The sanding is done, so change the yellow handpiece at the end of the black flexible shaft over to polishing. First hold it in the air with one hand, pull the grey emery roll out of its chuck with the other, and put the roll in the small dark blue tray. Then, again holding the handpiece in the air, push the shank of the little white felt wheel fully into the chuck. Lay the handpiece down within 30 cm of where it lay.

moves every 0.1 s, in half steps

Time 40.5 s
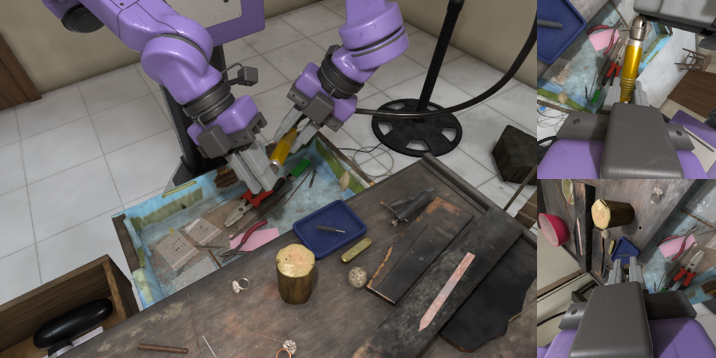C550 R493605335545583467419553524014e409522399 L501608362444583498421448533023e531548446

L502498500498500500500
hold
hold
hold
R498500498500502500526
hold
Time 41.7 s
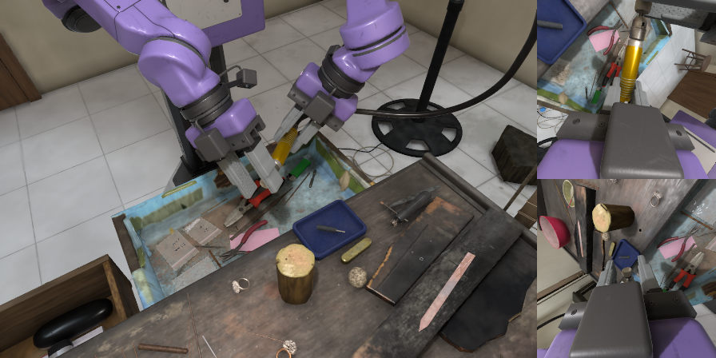C550 R492605333545583467419553525040e408523397 L501608362444583497422448533023e531548446

R476496439 L503518504496506490500
R477498443 L507536507493512483500
R481500454 L509552509490518475500
R488500474 L512566510487522468500
L514576512484524464500
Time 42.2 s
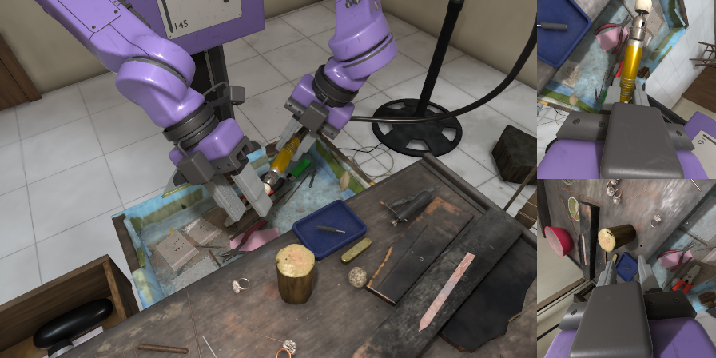C550 R489605323545583467419553525040e405528392 L502616363453588497419459542023e529547446

R499500496 L516580512482526462500
L518582511482528462500
R500500500 L516590512484528462500
L516598510484526462500
L513606508484524466500
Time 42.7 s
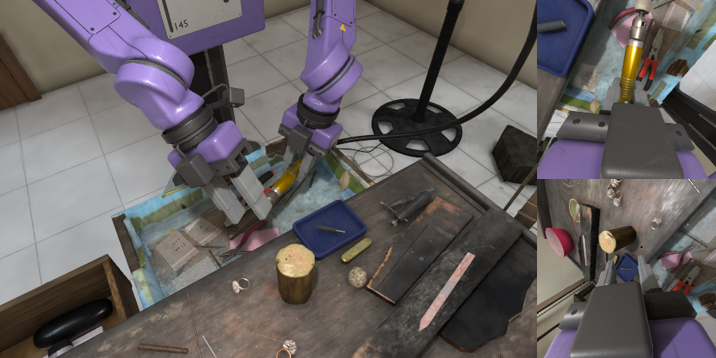C550 R489605322545583467419553525040e406528392 L505634365476597493421485560023e524545444

L511606506487520472500
L509600505491514481500
L505590503494508489500
L502576502
L500562502499502496500
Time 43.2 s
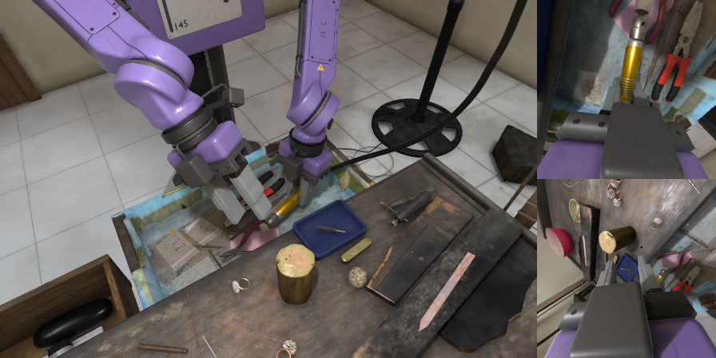C550 R489605322545583467419553525040e406528392 L507652365488599489426499568023e520552440

L500546502
L500532500
hold
L500508500
L500502500498500500500
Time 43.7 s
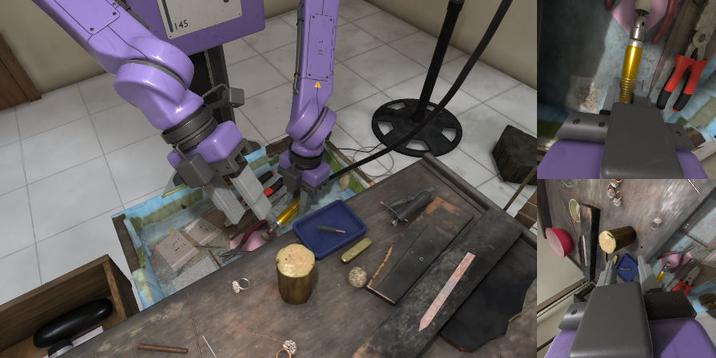C550 R489605322545583467419553525040e406528392 L507661365490599489427500568023e519556439

hold
hold
hold
L500500500500500500515
hold
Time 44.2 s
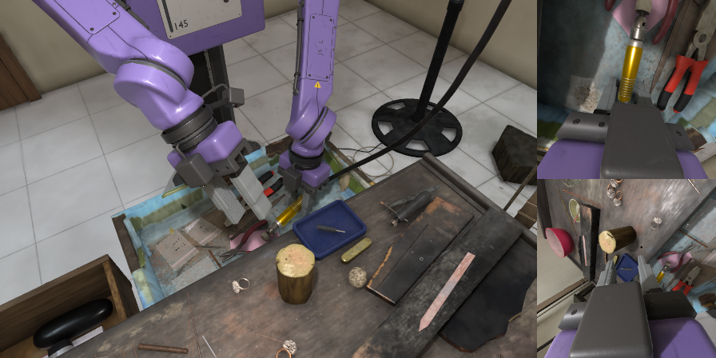C550 R489605322545583467419553525040e406528392 L507661365490599489427500568038e520556439

L498500502
hold
L500494502
L500482502
L502462502
L503440504
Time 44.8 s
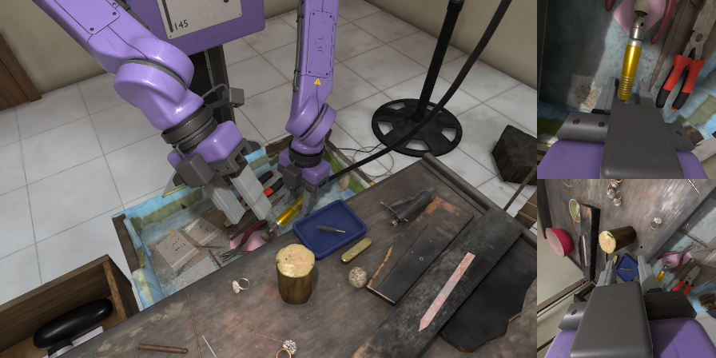C550 R489605322545583467419553525040e406528392 L507659366490599489427500568038e520554439

L505418505
L505400507
L505396507
L505404507
L503420506
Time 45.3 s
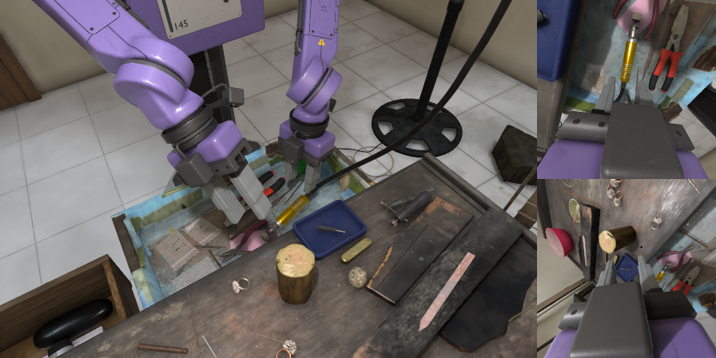C550 R489605322545583467419554525040e405528392 L508640367490599488427501568038e520543445

L503440504
L502460502
hold
hold
hold
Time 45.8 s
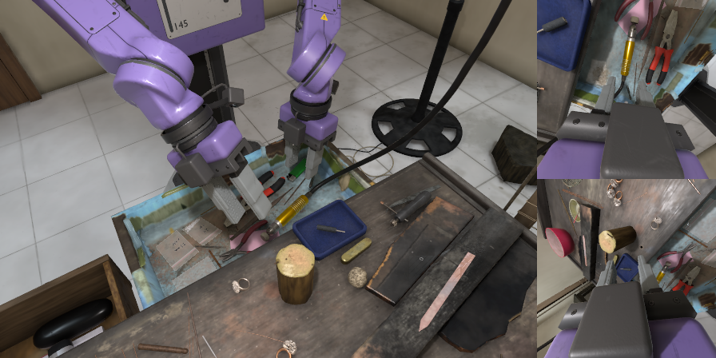C550 R488605322545583467419554525040e405528392 L509632367490599489427500568038e521539447

hold
hold
hold
hold
hold
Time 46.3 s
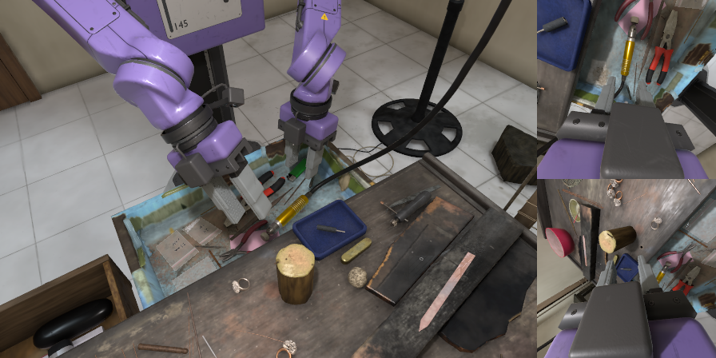C550 R488605322545583467419554525040e406528392 L509632367490599489427500568038e521539447

hold
hold
hold
hold
hold
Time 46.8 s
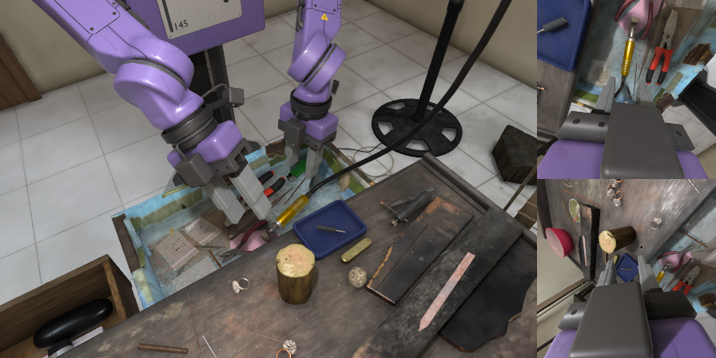C550 R489605322545583467419554525040e406528392 L509632367490599489427500568038e521539447

done
